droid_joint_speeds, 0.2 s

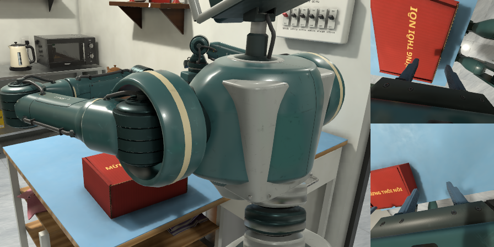R joints 84 52 -72 97 -91 102 -132, 479 -261 231, 1 4 -100, -4 -100 -4, 70. L joints 87 21 -87 109 86 -93 -4, 381 20 172, 3 0 -100, -100 5 -3, 66. Torso joints 405. Base. Camera -368 501 570, 72 -61 -33, -64 -77 3

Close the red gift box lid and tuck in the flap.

[-0.03, 0.37, 0.05, 0.22, 0.04, 0.06, -0.15, 0.37, 0.00, 0.01, 0.00, 0.01, 0.00, 0.00, -0.01, 0.40, 0.000, 0.000, 0.000, 0.00]
